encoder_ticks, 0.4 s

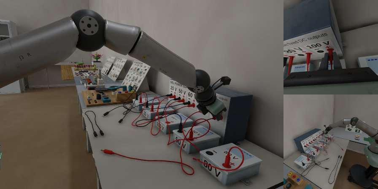R joints 8 59 -12 60 53 25 145, 856 -147 125, 71 5 -70, -18 -95 -25, 13. Torso joints 501. Base. Camera 236 -508 375, 55 80 -25, 83 -56 3
2135,2716,1912,2733,2656,2334,3697,13,501,0,0,2048

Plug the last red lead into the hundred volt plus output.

2131,2737,1898,2693,2650,2344,3719,0,501,0,0,2048
